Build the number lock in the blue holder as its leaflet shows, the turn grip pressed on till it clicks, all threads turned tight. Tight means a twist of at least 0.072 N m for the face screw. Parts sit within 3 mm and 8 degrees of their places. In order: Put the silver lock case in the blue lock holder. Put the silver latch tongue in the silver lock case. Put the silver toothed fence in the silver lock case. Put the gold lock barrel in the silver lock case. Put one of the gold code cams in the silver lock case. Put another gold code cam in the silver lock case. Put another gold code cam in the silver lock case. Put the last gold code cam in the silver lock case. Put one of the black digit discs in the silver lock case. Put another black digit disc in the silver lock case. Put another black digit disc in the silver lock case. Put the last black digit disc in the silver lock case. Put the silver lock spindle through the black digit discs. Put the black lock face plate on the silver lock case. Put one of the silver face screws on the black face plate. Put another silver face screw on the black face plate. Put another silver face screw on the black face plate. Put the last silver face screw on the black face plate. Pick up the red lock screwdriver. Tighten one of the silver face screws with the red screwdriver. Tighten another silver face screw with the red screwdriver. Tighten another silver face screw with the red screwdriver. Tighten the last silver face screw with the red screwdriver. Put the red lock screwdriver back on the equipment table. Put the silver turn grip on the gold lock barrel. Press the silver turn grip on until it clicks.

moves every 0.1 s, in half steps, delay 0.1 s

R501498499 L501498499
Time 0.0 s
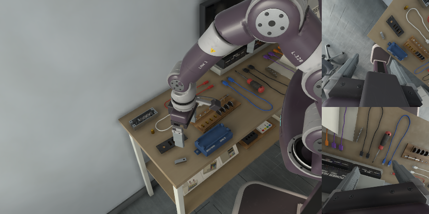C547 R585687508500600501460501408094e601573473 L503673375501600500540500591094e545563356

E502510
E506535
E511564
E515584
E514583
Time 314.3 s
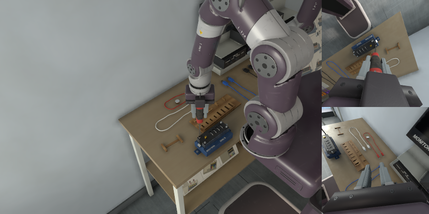C547 R577684482427567510485470594026e623580456 L517688405500600500402500518030e533565384

L501502498500620500500
L501502498500622500500
L501502498499622502500
L501502498499622502500
L501502498500622500500
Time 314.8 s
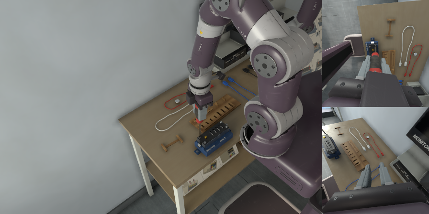C547 R577684482427567510485470594026e623580456 L517688405500600500472500596030e533565384

L499502497498622499500
L499502497497620501500
L501502498499620502500
L501502498499622502500
L501502498499622502500
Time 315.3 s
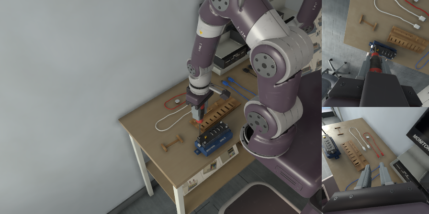C547 R577684482427567510485470594026e623580456 L517688405500600500574500568030e533565384

L501502498500622500500
L501504498498622499500
L501504498497620501500
L501504498499620502500
L501504498500622500500
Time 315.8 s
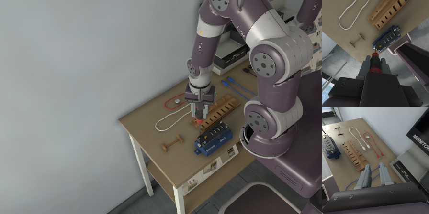C547 R577684482427567510485470594026e623580456 L517688405500600500593500464030e533565385

L499504497500622500500
L499504497500620500500
L501502498500614500500
L501496498499572502500
L501488498500518500500
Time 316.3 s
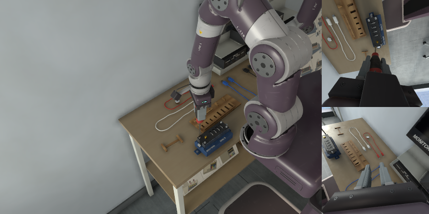C547 R577684482427567510485470594026e623580456 L517688405500600500515500401030e532565385

L501488498500456500500
L501494496502408501500
L501498496502386501500
L501498498501380498500
L500498500501380498500
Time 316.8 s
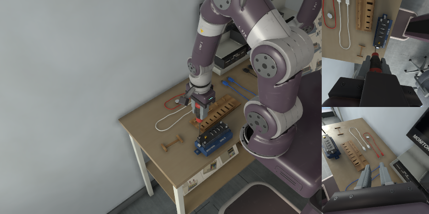C547 R577684482427567510485470594026e623580456 L517686405500600500570500429030e533564383

L501498498500380500500
L501498498500380500500
L501498498500380500500
L501500498503380499500
L501500498503380499500
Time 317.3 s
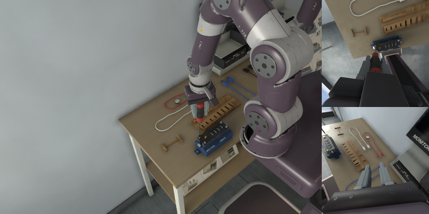C547 R577684482427567510485470594026e623580456 L517686405500600499595500532030e533564384

L501498498500380500500
L501498498500380500500
L501498498502382501500
L501498498502380501500
L501498496503380499500
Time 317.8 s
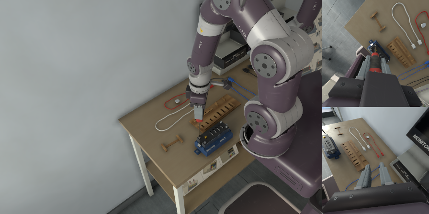C547 R577684482427567510485470594026e623580456 L517687405500600500514500599030e533565384

L501498496503380499500
L499498497500380500500
L501498498500380500500
L501498498502380501500
L501498498502380501500
